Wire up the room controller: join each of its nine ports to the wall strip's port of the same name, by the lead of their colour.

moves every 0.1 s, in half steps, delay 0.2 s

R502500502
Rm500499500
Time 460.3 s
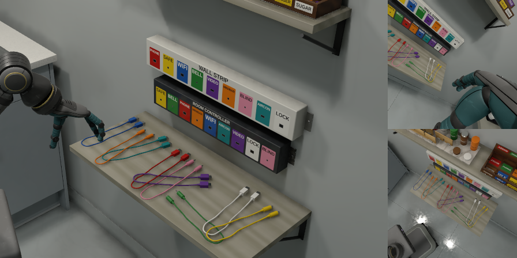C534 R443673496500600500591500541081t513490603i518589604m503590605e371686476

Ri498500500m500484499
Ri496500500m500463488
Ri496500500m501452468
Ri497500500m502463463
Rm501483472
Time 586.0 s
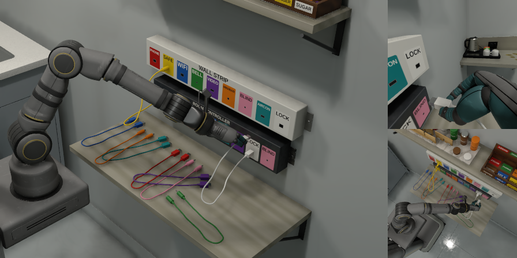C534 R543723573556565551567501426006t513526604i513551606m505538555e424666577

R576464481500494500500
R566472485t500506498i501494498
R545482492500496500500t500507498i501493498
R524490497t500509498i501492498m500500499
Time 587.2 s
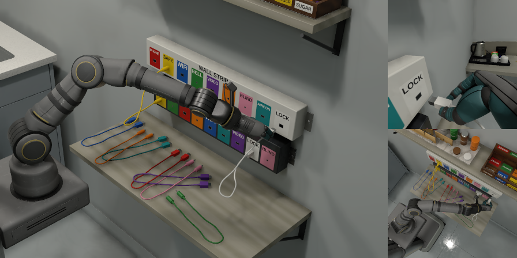C534 R558715569554565554570500429005t514526604i513551606m505537555e438676581

R518498515497500505500
R523498521497498505500
R525500521497498505500
R520500516
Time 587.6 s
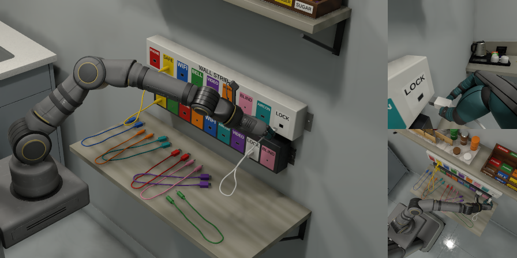C534 R560715571553567553570501429005t513526604i513551606m505537556e439678582

R515500513
R511498514
R511500514
R508500510
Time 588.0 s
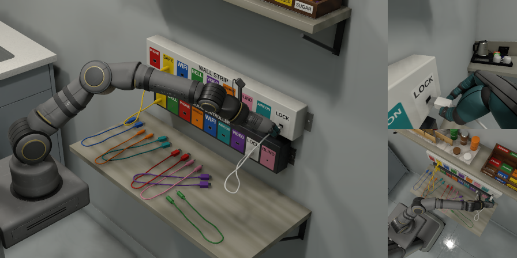C534 R564715574551568553571501430005t513526604i513551606m505537556e443682583

hold
Rt502505499
Rt502507498i501493497
Rt502508498i501492497m500500499
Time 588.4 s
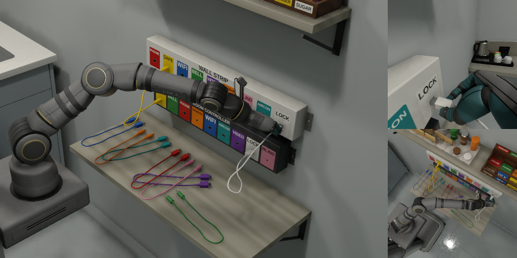C534 R565715575551568553571501430005t512526604i513551606m505537556e444684583

Rt502509497i501491497m500500498
hold
Rt502510497m500500498
R503500503503500497500i502489497
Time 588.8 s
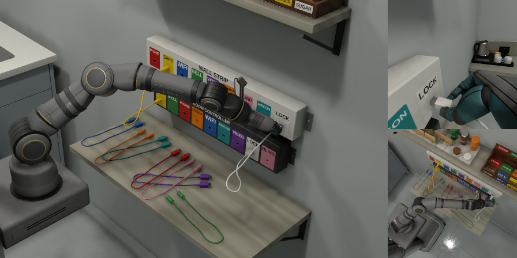C534 R565715575551568553571501430005t513527604i513551605m505538554e444684583

R503502503511500487500t502510497
R505504505522500479500
R506504507527500474500
R504504507526502472500e489474449
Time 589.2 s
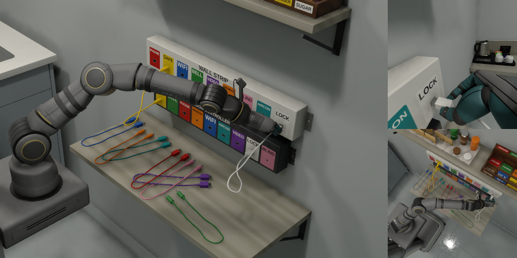C534 R565715575554564555571501430005t513527604i513551606m505537553e444683583

R501506506527502474500e492480453
R499508506525502474500
R499508504525502474500
R501506504526502472500
